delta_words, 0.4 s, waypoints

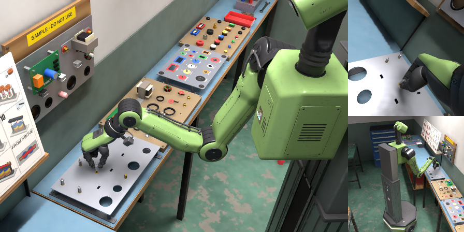R -168 959 911, 1 100 0, -100 1 -8, 0, tips 16 34 125, 16 54 126, 6 44 67, -10 41 60. Base. Camera 1011, 5 63 77, 100 -8 0

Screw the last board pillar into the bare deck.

R left 1 down 4 away 1 close 1t501506499i501493498m500500500r500500500
